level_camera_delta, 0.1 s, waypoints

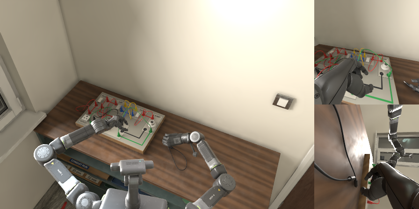R 83 1481 1064, -41 64 65, -89 -11 -45, 11, tips 15 28 124, 15 66 126, 7 43 74, -10 40 66, -21 39 59. L -164 1384 1094, 64 76 4, 5 0 -100, 18, tips 15 -23 124, 15 -70 125, 6 -43 74, -10 -40 66, -21 -39 60. Base. Camera 2364, 1 74 68, 100 -2 0

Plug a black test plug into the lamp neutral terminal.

R500530501499501499499t500500500i501500500m500500500r500500500l500500499 L500500500500499500499t500499499i500500500m500500501r500500500l500500500 B500499500
